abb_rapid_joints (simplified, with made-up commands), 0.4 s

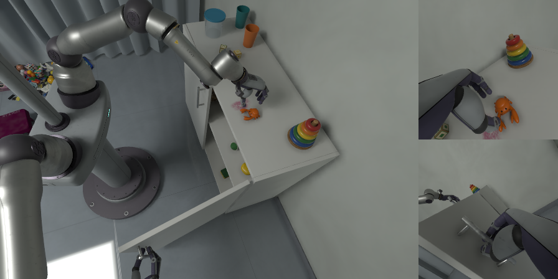R joints 71 73 70 -134 -89 101, 344 -466 670, -12 98 -17, 99 12 0, 6, tips 17 40 137, 23 63 138, 6 63 138, -13 63 133. L joints -17 60 71 -76 35 87, 757 80 879, 12 -4 -99, -95 -28 -10, 55, tips 17 -16 137, 26 -87 138, 6 -87 138, -15 -88 134. Camera 510 -462 1551, 8 47 -88, 100 -2 8
T_ROB_R: MoveAbsJ [71.4,73.4,70.0,-134.3,-89.5,101.2], v10, fine, tool0;
T_ROB_R: g_MoveTo 6.4;
T_ROB_R: Set_thumb [16.9,40.3,136.7];
T_ROB_R: Set_index [23.5,63.2,138.2];
T_ROB_R: Set_middle [5.5,63.2,138.1];
T_ROB_R: Set_ring [-12.9,63.3,133.3];
T_ROB_L: MoveAbsJ [-17.1,59.8,70.7,-75.8,35.2,87.1], v10, fine, tool0;
T_ROB_L: g_MoveTo 54.7;
T_ROB_L: Set_thumb [16.6,-15.7,136.8];
T_ROB_L: Set_index [25.7,-86.5,138.3];
T_ROB_L: Set_middle [5.5,-87.3,137.8];
T_ROB_L: Set_ring [-15.1,-87.8,133.9];

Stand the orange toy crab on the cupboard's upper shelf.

T_ROB_R: MoveAbsJ [71.4,73.4,69.9,-134.3,-89.5,101.2], v10, fine, tool0;
T_ROB_R: g_MoveTo 6.2;
T_ROB_R: Set_thumb [16.9,39.9,136.7];
T_ROB_R: Set_index [23.4,63.1,138.4];
T_ROB_R: Set_middle [5.5,63.2,138.2];
T_ROB_R: Set_ring [-13.3,63.6,134.0];
T_ROB_L: MoveAbsJ [-17.3,62.2,66.0,-71.1,36.5,82.5], v50, fine, tool0;
T_ROB_L: g_MoveTo 55.3;
T_ROB_L: Set_thumb [16.8,-15.4,136.8];
T_ROB_L: Set_index [25.8,-86.7,138.3];
T_ROB_L: Set_middle [5.5,-87.8,137.8];
T_ROB_L: Set_ring [-15.6,-88.4,133.9];
